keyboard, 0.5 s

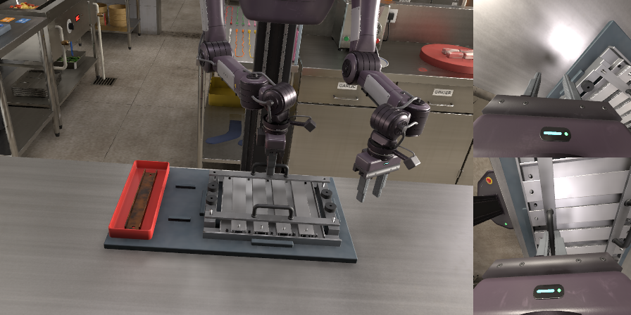R 134 649 1009, 0 100 0, -1 0 -100, 9. L 382 651 918, 0 100 0, -88 0 -47, 44. Base. Camera 739, 3 52 85, 100 -7 0

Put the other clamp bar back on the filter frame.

R> f11 x9
